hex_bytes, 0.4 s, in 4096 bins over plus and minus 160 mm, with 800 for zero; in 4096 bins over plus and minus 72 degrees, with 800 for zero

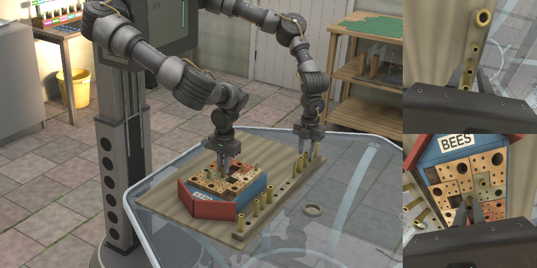R 84 929 1485, 0 100 0, -81 0 59, 15. L 407 956 1648, 0 100 0, 81 0 -59, 34. Base. Camera 1772, 0 47 88, 100 -1 0

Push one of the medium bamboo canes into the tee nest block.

7F78048B87FB801803BAC7FC804854800800800FFF800800800
